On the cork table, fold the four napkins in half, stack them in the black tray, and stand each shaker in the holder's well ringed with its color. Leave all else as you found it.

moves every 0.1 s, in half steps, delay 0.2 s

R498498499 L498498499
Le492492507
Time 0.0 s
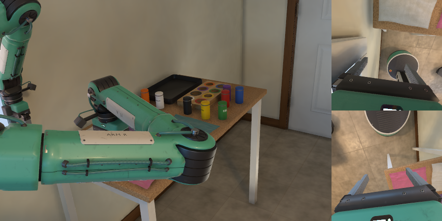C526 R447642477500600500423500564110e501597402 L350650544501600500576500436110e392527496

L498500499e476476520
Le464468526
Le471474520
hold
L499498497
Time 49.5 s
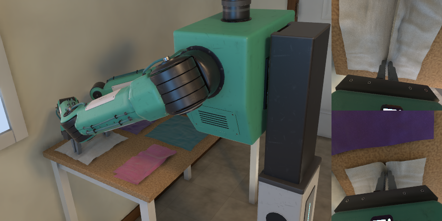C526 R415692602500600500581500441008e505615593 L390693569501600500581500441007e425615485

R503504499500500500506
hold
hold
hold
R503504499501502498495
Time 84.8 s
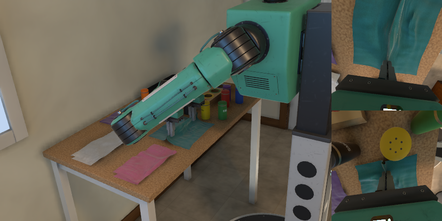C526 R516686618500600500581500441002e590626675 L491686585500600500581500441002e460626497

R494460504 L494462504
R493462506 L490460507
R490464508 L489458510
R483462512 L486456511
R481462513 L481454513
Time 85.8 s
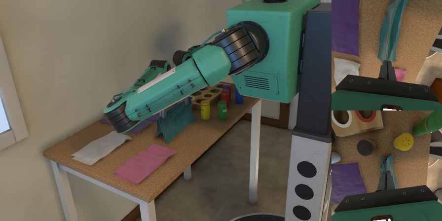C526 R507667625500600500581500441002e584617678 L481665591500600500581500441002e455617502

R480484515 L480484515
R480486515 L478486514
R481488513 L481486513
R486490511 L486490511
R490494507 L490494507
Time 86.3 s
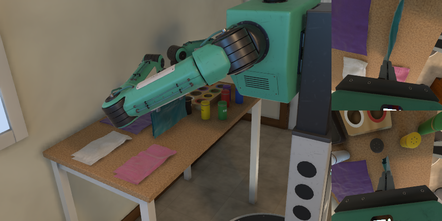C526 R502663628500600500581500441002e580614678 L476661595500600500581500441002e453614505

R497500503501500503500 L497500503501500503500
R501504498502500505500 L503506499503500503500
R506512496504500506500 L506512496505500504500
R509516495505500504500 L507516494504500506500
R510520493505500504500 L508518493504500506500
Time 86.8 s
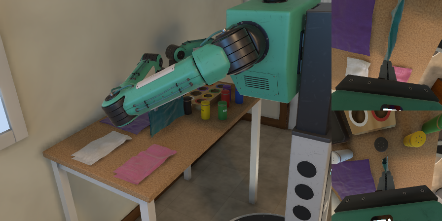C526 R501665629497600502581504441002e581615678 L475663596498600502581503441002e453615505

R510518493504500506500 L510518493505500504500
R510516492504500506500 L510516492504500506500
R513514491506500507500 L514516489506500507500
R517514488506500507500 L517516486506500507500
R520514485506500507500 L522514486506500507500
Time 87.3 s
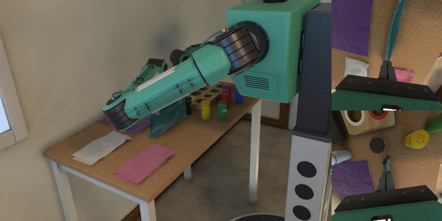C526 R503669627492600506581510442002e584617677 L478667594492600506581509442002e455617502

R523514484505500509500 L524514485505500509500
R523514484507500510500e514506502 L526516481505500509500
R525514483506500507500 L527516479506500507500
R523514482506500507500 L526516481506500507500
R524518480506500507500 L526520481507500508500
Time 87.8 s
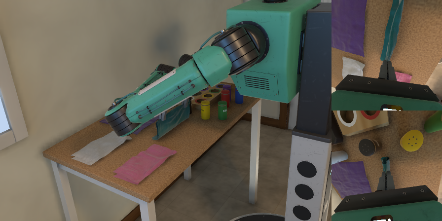C526 R509674623484598511579519442002e588620678 L484672589485598511580519443002e456621498

R526520481507500510500 L529522480507500510500
R528522482507500510500 L529524480507500510500
R529524480507500508500 L530526478505500509500e508514488
R529526480507500508500 L530526478506500507500
R527524479507500510500 L530526478507500508500
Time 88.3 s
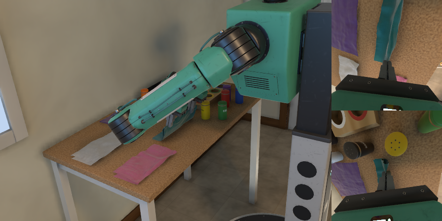C526 R516680618477596517578529444002e592624676 L491679584477596516578528444002e459625494

R526522481505500509500 L530524478507500510500
R526520481506500507500 L529522480507500510500
R528520482506500507500 L528520482506500507500
R527518479504500506500 L527522479504500506500
R527518479505500504500 L528520477502500505500
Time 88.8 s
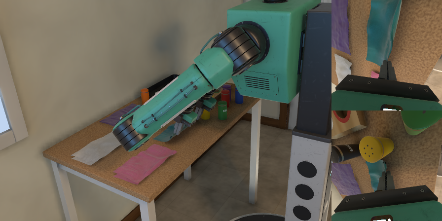C526 R523686613470593522575537445002e597630674 L499685579470593522575537446002e462630490

R526516481505500504500 L527518479505500504500
R520512485504498506500 L522514486505500504500
R514506489504500506500 L516510490504500506500
R507502494
hold
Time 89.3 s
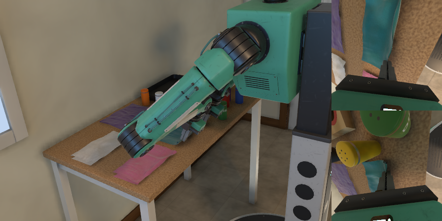C526 R528689609466591525573542447002e600633672 L504690575466591525574542447002e466635488

hold
hold
hold
R502500501
hold
hold
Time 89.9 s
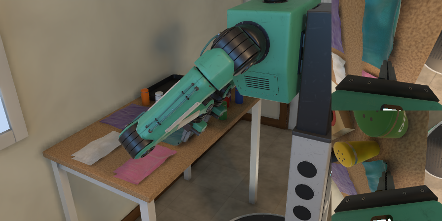C526 R528689610466591525573542447002e600634671 L504690575466591525574542447002e466635488

R503498499
hold
R503498499500500500510 L503498499500500500510
R503498499500500500507 L503498497500500500507
R503498497500500500512 L503498497500500500514
R504498495 L504498495
R504496495500500500513 L506496496500500500510
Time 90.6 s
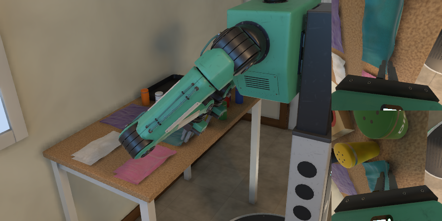C526 R528689610466591525573542447008e600634672 L504690575466591525574542447010e466635488

R506494496 L506494496
R506494496500500500518 L506494496500500500506
R506494496 L507494494
R507492494500500500503 L507492494
R508486493499500497500 L507486494499500497500
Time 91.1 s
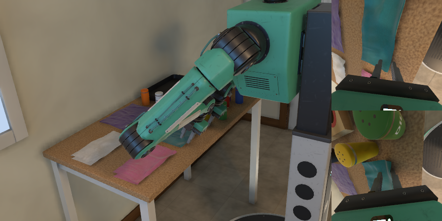C526 R530688609466591525573542447029e600634671 L506688574466591525574542447026e466635488

R510478493497500497500 L507478494495500496504
R510468493496500494500e489484510 L508468493496500494500
R509460495494500493504 L510460493496500494500
R505458494494500493500 L507460494496500494500e486484511
R504462495496500494500 L506462496494500493505
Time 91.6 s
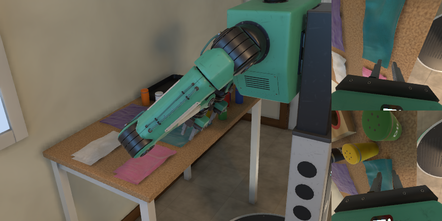C526 R531682607470593522575538446033e598631673 L507682572470593522575537446030e465634488

R497466501494500493500 L497466503494500493500
R487468509493500490504 L487470509493500492500
R473472521493500490500 L473472521493500490500
R460472530493500490500 L460472530493500490504
R447470540493500490500 L446472537493500490500
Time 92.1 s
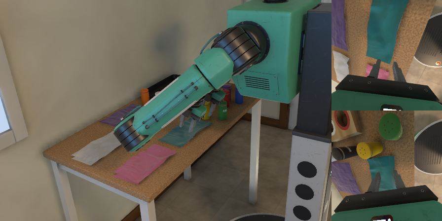C526 R529673609477596517578529444037e595627675 L505673574477596517578529444035e461629492

R438470545493500490504 L438472545493500490500
R431472550493500492500 L430472549493500490500
R425472554493500492500 L425472554493500490504
R425474554493500492500 L424474556493500492500
R426474552493500490504 L425476554493500492500
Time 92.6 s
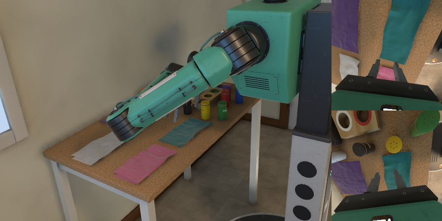C526 R512666622485598510580518442041e588619678 L487666587486598511580518442043e456621497

R431478552495500491500 L429478551493500490500
R435480547494500493500 L435480547493500490504
R444482541493500492500 L442482542494500493500
R454484534493500490505 L454486534494500493500
R470488524495500491500 L468490523493500490500
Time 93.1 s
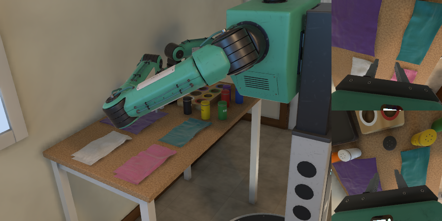C526 R493661635494600504581507442045e578613677 L469661601495600504581507441047e454615507

R481492513494500493500 L481492513495500491500
R491496505495500496500 L493496506
R500498500 L500498500498500499503
L503498499500500500500
hold
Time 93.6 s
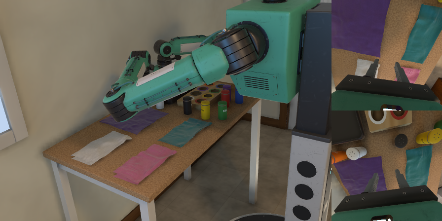C526 R488659639500600499581500442050e573612676 L463660604501600500581499441050e454613512

hold
L501498498
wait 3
R490504507e490492498 L490504507
R477510516 L477510516
R461518528 L460520530
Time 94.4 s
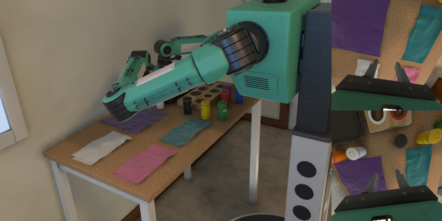C526 R487660639500600500581500442050e573611676 L463660605500600500581500441050e454613512

R448528538 L444528541
R437534548 L432534548
R431538552 L429538551
R431542550 L429542551499500502500
R437542546 L435544547
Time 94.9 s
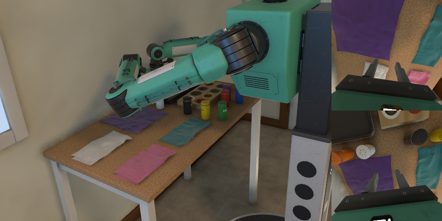C526 R474667648500600499581499442050e563611670 L449667615501600500581499441050e456612523

R450540537 L448542538
R464540527 L461538528
R477540518 L475538517502502501500
R487540509502502501500 L487540509
R491540505 L493542506
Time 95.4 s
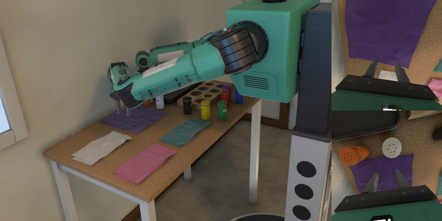C526 R460678659500600499581499442050e552611660 L435679625501600500581499441050e462612537

R494538504502502501500 L494538504500502500500
R497530503 L497530503
R499520502500502500500 L497520501
R500508500 L500508500
hold
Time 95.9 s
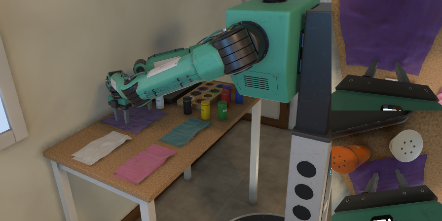C526 R458689661501600500580499440050e549614655 L432690627501600500580499440050e466614542

L503498497
hold
hold
hold
hold
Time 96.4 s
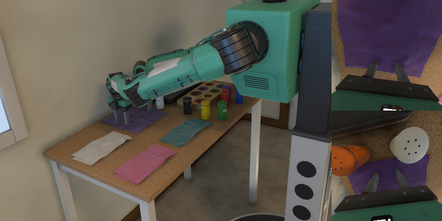C526 R457689661501600500580499440050e548614654 L432690627501600500580499440050e467615542

R503496497
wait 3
R503500499 L501500498500502500500
R503504499 L501504498
R503508497 L503508499
R503510497 L503510499
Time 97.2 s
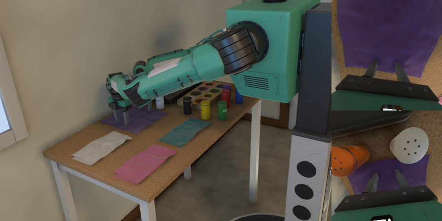C526 R457690661501600500580499440050e549614654 L432691627501600500580499439050e467615543

R503510499 L503510499
R503506499 L503506499
R503502497
L503502499500500500497
hold
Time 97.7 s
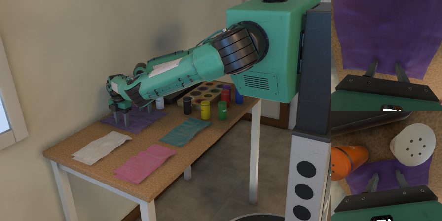C526 R458692660500600500580500440050e548615653 L432693627501600500580500439050e468615544

hold
R503502499500500500495 L503502497500500500497
hold
hold
hold
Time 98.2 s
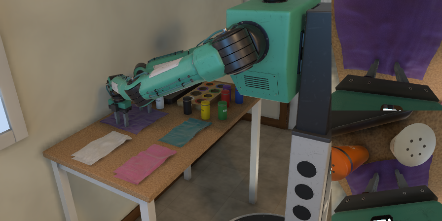C526 R457692661500600500580500440046e548615653 L432693627500600500580500440045e468615543

R505500498500500500495 L503502497498500499496
hold
R503500499498500499496 L503502497500500500495
hold
R503500499500500500495 L503502497500498500495
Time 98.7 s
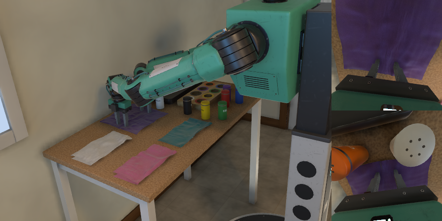C526 R457692660500600499580500440037e548615653 L432693627500600500580500440037e468615544

hold
R505500498500500500496 L503502497498500499495
hold
R503500499500498500495 L503502497500500500495
hold
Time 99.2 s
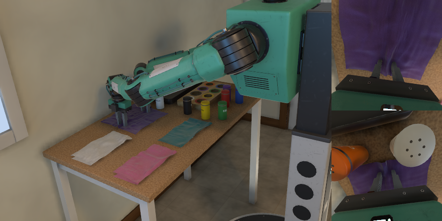C526 R458692660500600500580500440024e549615653 L432693628501600500580500440023e468615544

R503500499500500500495 L503502497500498500495
hold
R503500499500500500495 L503502497498500499495
hold
R503500499500500500495 L503502497500500500494
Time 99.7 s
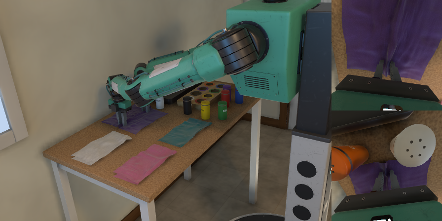C526 R458692660500600500580500441014e549615653 L432693627501600500580500441014e468615544

hold
R503500499500498500495 L503502497500500500495
hold
hold
hold
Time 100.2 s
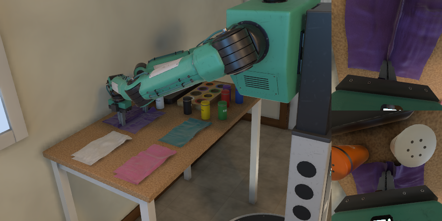C526 R458692660500600500581500441002e549615653 L432693628501600500581500441002e468615544

L502500496498498499500
hold
hold
hold
R503498499500500500506
R503496499500500500511
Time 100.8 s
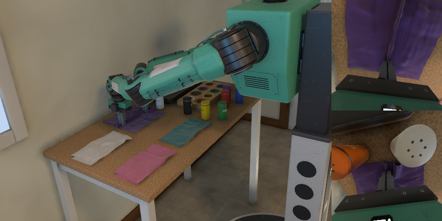C526 R458692660500600500581500441002e549615653 L432693628501600500581499441002e468615544

R503494499
R503490499500500500510
R503482499
R503476499500500500510
R503474499e495484506
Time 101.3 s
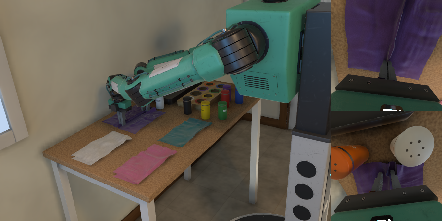C526 R458690661500600500581500441032e549615654 L432693628501600500581499441002e468615544

R501476498500500500509
R501480498
R501486498500500500510
R503492499
R503494499
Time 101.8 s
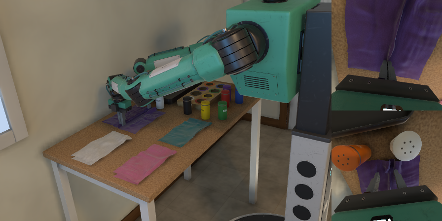C526 R458685660500600500581500442052e550612657 L432693628501600500581499441002e468615544

hold
hold
hold
R509500495500502500510
R516504494500502500521
R520510494500502500500
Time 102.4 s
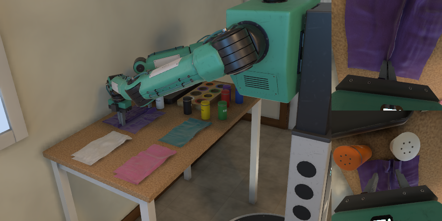C526 R458685660500600500581500441062e550612657 L432693628501600500581499441002e468615544

R518512495
R511514496
R505516498
R503518497
R501516498
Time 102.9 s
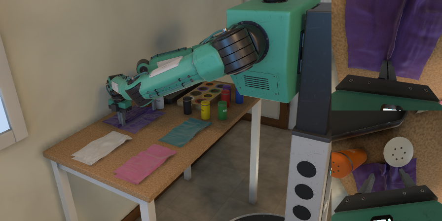C526 R461688659500600500580500440073e553615659 L432693628501600500581499441002e468615544

R501512498
R503508499
hold
R503500499500500500504
hold
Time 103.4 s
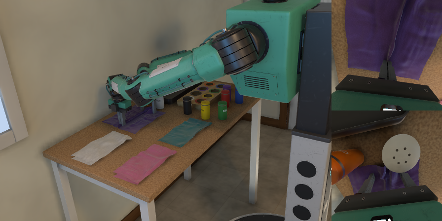C526 R461692659500600500580500440073e553616657 L432693628501600500581499441002e468615544

R503500499500500500505
hold
R500500500500500500505
hold
R503500499500500500504
